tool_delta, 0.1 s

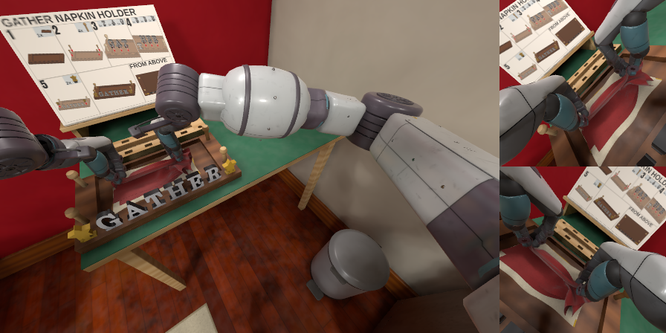R -228 389 400, 0 100 -1, -68 1 74, 0, tips 21 46 154, 31 64 155, 6 64 154. L -370 392 313, 0 100 0, 21 0 -98, 0, tips 21 -52 154, 30 -69 155, 5 -69 155. Base. Camera 457, 0 75 67, 100 0 0

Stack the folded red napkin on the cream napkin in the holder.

R498506508500500499500t501516495i499489496m500497498 L498494508500500500500t501486495i500510496m500504498 B500500500
